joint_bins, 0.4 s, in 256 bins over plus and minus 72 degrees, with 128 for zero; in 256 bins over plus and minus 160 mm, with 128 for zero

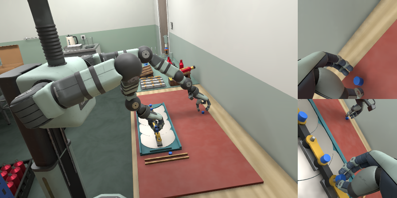R joints 108 -14 58 108 55 32 5, 396 105 888, 3 -1 -100, 91 42 2, 8, tips 13 29 104, 20 49 105, 5 50 105, -9 36 46. L joints 98 22 10 56 4 -6 -17, 668 359 841, 0 0 -100, -99 -17 0, 37, tips 13 -15 104, 20 -63 105, 5 -65 105, -8 -34 55. Torso joints 769. Base. Camera 466 -693 1434, -10 90 -43, 99 6 -10

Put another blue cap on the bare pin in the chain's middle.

127 127 127 127 129 129 128 0 128 128 128 128 128 128 128 128 128 128 128 128 125 127 128 125 128 128 128 81 128 124 128 128 131 128 128 132 127 128 128 128 128 128 128 128
